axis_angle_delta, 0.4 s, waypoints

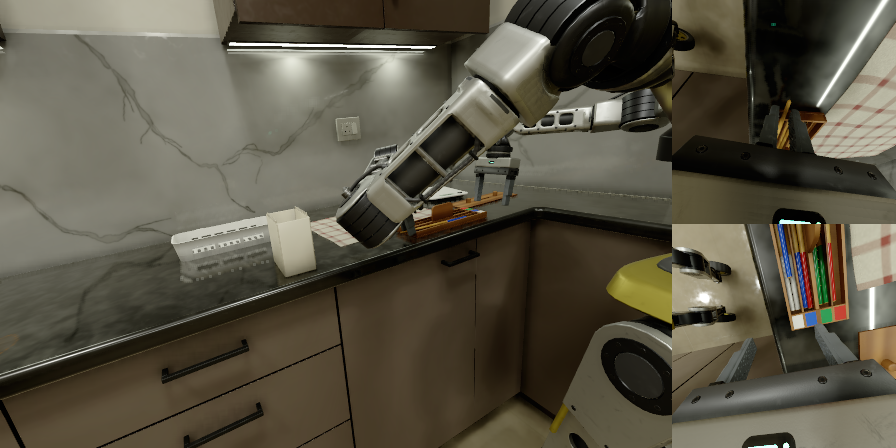R 529 -79 908, -5 19 -98, 97 25 0, 82. L 480 210 880, 24 -30 -93, 96 24 17, 15. Camera -257 542 1139, 95 -18 -27, -21 -97 -11

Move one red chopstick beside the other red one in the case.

right position: -0.2 0.5 -0.1
left position: 0.0 0.0 0.7; rotation: 0.81 -0.58 -0.02 0.1; gripper: 1.5
